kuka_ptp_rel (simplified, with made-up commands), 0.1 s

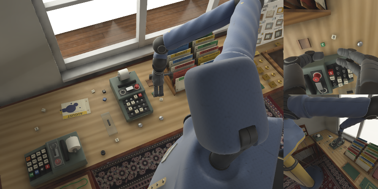R joints 47 90 -86 119 -55 -18 -12, 394 -604 111, 0 0 -100, -57 82 1, 35, tips 0 -30 158, 15 27 160, -15 27 160. Torso joints 907. Base. Camera 140 209 1357, 21 -50 -84, -90 -44 3

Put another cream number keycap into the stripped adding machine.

PTP_REL {A1 -0.66, A2 -0.01, A3 -0.46, A4 -0.19, A5 1.12, A6 -0.28, A7 1.37}
GRIP(34.8)
